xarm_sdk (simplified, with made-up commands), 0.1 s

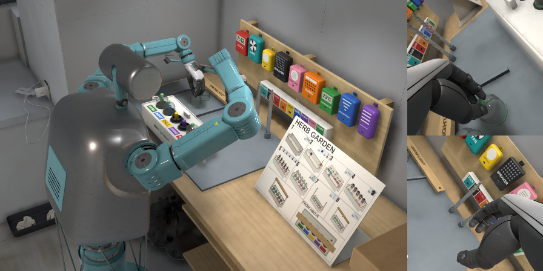R 557 -5 257, 0 0 -100, 94 33 0, 45, tips 15 17 125, 23 77 125, 6 77 125. L 612 380 79, 0 0 -100, -26 97 0, 5, tips 15 -36 124, 24 -57 126, 6 -56 125. Base. Camera -351 -1320 1193, 42 71 -57, 86 -50 1
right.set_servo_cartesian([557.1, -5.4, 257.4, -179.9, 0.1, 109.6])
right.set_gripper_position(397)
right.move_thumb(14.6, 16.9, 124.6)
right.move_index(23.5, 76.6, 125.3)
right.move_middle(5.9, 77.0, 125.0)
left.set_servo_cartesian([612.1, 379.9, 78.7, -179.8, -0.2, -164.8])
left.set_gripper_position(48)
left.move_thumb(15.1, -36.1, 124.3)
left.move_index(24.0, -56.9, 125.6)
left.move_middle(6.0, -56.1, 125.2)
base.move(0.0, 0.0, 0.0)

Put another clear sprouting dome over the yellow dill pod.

right.set_servo_cartesian([556.9, -5.5, 257.6, -179.9, 0.1, 109.6])
right.set_gripper_position(400)
right.move_thumb(14.7, 16.7, 124.6)
right.move_index(23.5, 76.6, 125.2)
right.move_middle(5.9, 77.4, 125.0)
left.set_servo_cartesian([604.0, 371.9, 118.7, -179.8, -0.1, -164.9])
left.set_gripper_position(0)
left.move_thumb(16.8, -46.4, 121.0)
left.move_index(23.0, -50.9, 123.6)
left.move_middle(5.7, -51.8, 122.8)
